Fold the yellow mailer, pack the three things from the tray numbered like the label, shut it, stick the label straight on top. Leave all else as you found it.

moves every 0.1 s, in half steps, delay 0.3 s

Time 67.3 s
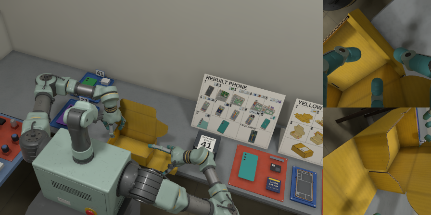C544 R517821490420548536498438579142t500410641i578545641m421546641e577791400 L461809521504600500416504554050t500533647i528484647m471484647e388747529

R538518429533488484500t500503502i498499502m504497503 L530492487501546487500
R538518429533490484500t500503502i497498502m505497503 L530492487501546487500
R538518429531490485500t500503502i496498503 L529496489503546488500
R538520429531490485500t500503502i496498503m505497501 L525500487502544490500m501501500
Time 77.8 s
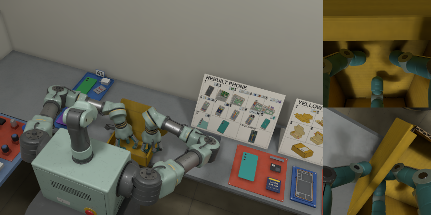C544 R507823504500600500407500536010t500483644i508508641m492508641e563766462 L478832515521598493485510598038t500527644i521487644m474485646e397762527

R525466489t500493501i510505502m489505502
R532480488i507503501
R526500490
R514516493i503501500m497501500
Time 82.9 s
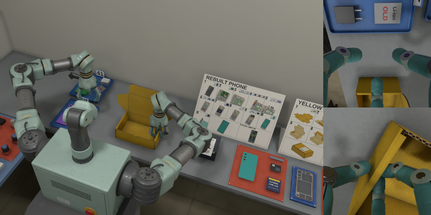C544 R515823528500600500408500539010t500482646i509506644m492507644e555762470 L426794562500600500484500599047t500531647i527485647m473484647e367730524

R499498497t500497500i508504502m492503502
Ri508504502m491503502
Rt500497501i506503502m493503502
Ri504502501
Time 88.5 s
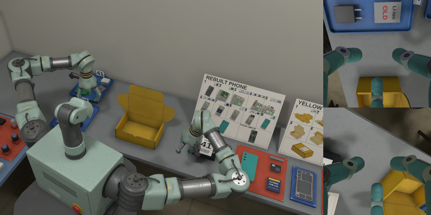C544 R544796485479597515408475531040t500472647i525514646m476514646e580752412 L427794562501600500485500599047t500531647i527485647m473484647e361731534

L453496479500488500500e460508482 B501509474
L453498479499488502500e464502482 B501509474
L452498481499488502500e462506481 B500509473
L453498479500488500500e459508479 B501509473
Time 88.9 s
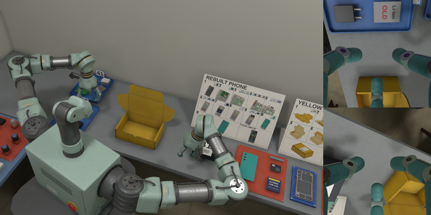C544 R546796481479597516410475537040t500472647i525514646m476514646e577752405 L427794562501600500485500599047t500531647i527485647m473484647e360732538

L452496476500486500500 B501509473
L451496478500486500500 B501509473
L451500478500486500500 B501509473
L451498478500488500500 B501509473
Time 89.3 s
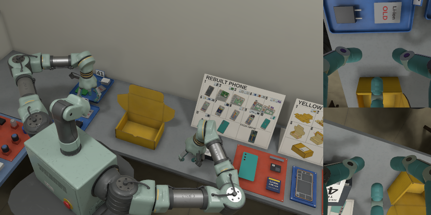C544 R548796474481597517414475544040t500472647i525514646m476514646e573752397 L427794562500600500485500599047t500531647i527485647m473484647e359733543

L451496478500488500500 B501509473
L450496480500488500500 B500509473
L451496478500486500500 B501509473
L451498478500488500500 B501509473
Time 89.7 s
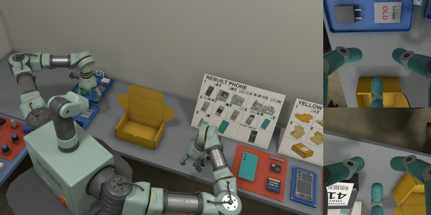C544 R550796468482597519417475550040t500472647i525514646m476514646e568752389 L427794562500600500485500599047t500531647i527485647m473484647e357734547

L453498479499488502500 B501508473
L454498480499488502500 B500508474
L454496480500488500500 B501508474
L455496478500488500500 B501509475
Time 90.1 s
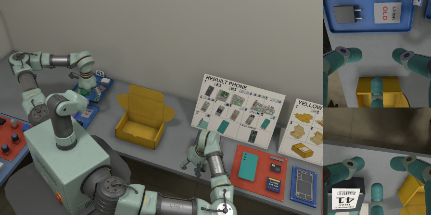C544 R550796463484597520421475556040t500472647i525514646m476514646e563752382 L426794562501600500484500599047t500531647i527485647m473484647e356736551

L456498480500488500500 B501508476
L457498483500488500500 B500508477
L458498481500488500500e466516478 B501507477
L458496481500490500500e466516478 B501508477
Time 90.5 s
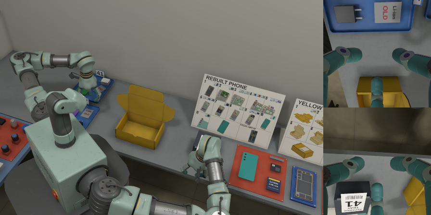C544 R551796456485597521426475562040t500472647i525514646m476514646e558752375 L427794562500600500485500599047t500531647i527485647m473484647e356738555

L461498480500490500500e470516478 B501507478
L463496484500490500500e470512478 B500507479
L463498484500490500500e472514479 B500506481
L463496484500490500500 B500506482
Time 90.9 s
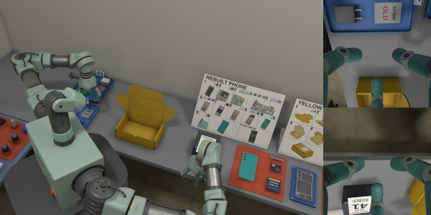C544 R551796450487597522430475567040t500472647i525514646m476514646e553752369 L426794562500600500484500599047t500531647i527485647m473484647e356740558

L465498484500492500500 B501506482
L469498486500492500500 B501506483
L473498488500494500500 B501505484
L474498489500494500500 B500505486
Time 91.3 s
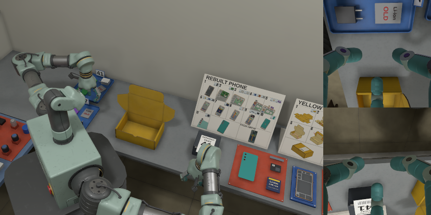C544 R550796446488597523433475570040t500472647i525514646m476514646e548752365 L426794562501600500484500599047t500531647i527485647m473484647e356743560

L474496489500494500500 B500504487
L477496488502494501500 B500504488
L478496490502494501500 B500503489
L483498490 B500503490
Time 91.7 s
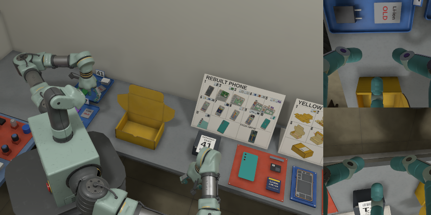C544 R550796443489597523436475573040t500472647i525514646m476514646e544752361 L426794562501600500484500599047t500531647i527485647m473484647e356745562

L484498493499496502500 B500503492
L486498492 B501503493
L487496494500496500500 B501502495
B500501496
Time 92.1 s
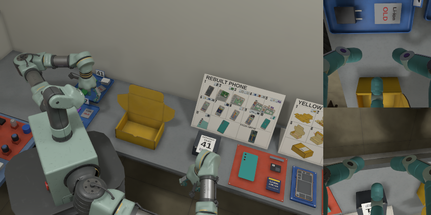C544 R550796440490597524439475575040t500472647i525514646m476514646e541752359 L426794562500600500484500599047t500531647i527485647m473484647e356745563

L494496495 B500501497
hold
hold
hold
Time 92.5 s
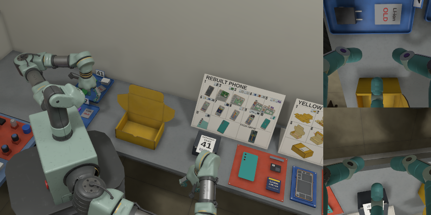C544 R550796439490597524440475576040t500472647i525514646m476514646e540752358 L426794562500600500484500599047t500531647i527485647m473484647e356746564

hold
Lt500503501i503498501m497498501
Lt500516504i514492504m486492504
Lt500535504i529483504m473484504
Lt500541499i533481500m463479499
Lt500532496i530483496
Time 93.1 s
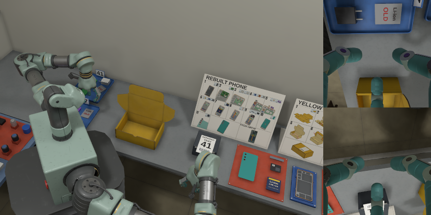C544 R550796439490597524440475576040t500472647i525514646m476514646e539752357 L426794562500600500484500599048t500532647i528484647m472484647e356746564

Lm482490495
hold
Lt500503499
Lm498499500
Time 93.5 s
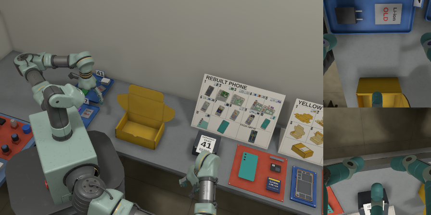C544 R550796439490597524440475576040t500472647i525514646m476514646e539752357 L426794562500600500484500599130t500575649i562464650m437464649e356746564

Lt500500499i499500499m501500500
L493502521502504501500t500498500
L488510556503512499500m501500500
L481516588504518500500t500497501i498501501m502502501
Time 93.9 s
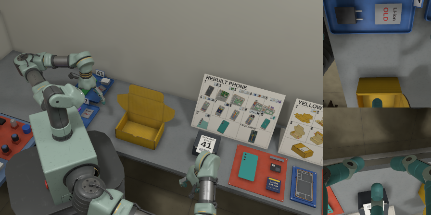C544 R550796439490597524440475576040t500472647i525514646m476514646e539752357 L426794562500600500484500599142t500582647i571460647m429459646e356746564

L477520606507522499500t500492502i491505503m509506503
L475520609507524499500t500498501i498501501m502501501e495498496
L477520610507524499500t500495501i491505502m508504502
L478522608507524499500t500500498i500500498m500499498
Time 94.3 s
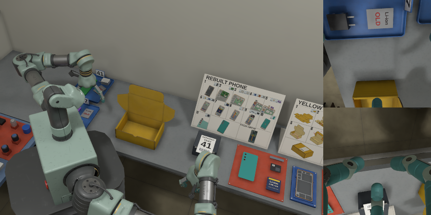C544 R550796439490597524440475576040t500472647i525514646m476514646e539752357 L425795569500600501489499599142t500580647i569460646m431460647e355746563

L478522608509522500500t500499498i500500498m500500498
L477526606509522500500t500498499i500500498m499500498
L477528606509522500500t500498500i499501500m501501500e518500513
L478530604507524499500t500492502i491505502m509505502e525500518
